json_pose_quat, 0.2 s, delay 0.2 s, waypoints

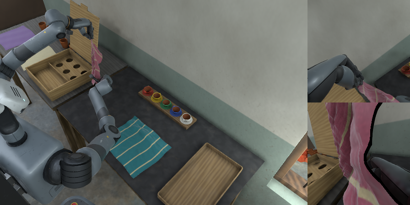R 697 239 863, 1 72 -70, 100 -2 0, 0, tips 13 41 123, 23 47 124, 6 52 127, -13 48 121. L 701 236 1196, 29 -7 -95, -93 24 -30, 0, tips 14 -40 124, 23 -47 124, 6 -48 125, -13 -47 121. Base. Camera -137 -661 1945, 59 35 -73, 52 -86 0
{"right": {"position": [0.697, 0.239, 0.863], "rotation": [0.274, -0.657, -0.646, -0.276], "gripper": 0.000, "thumb": [0.013, 0.041, 0.123], "index": [0.023, 0.047, 0.124], "middle": [0.006, 0.052, 0.127], "ring": [-0.013, 0.048, 0.121]}, "left": {"position": [0.701, 0.236, 1.196], "rotation": [0.093, -0.606, 0.781, -0.118], "gripper": 0.000, "thumb": [0.014, -0.040, 0.124], "index": [0.023, -0.047, 0.124], "middle": [0.006, -0.048, 0.125], "ring": [-0.013, -0.047, 0.121]}, "base": [0.000, 0.000, 0.000]}

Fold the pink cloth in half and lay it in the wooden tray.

{"right": {"position": [0.696, 0.238, 0.876], "rotation": [0.274, -0.656, -0.646, -0.278], "gripper": 0.001, "thumb": [0.023, 0.078, 0.100], "index": [0.022, 0.024, 0.111], "middle": [0.006, 0.035, 0.117], "ring": [-0.013, 0.048, 0.120]}, "left": {"position": [0.704, 0.236, 1.197], "rotation": [0.094, -0.606, 0.781, -0.119], "thumb": [0.020, -0.064, 0.114], "index": [0.023, -0.036, 0.119], "middle": [0.006, -0.040, 0.121]}, "base": [0.000, 0.000, -0.001]}
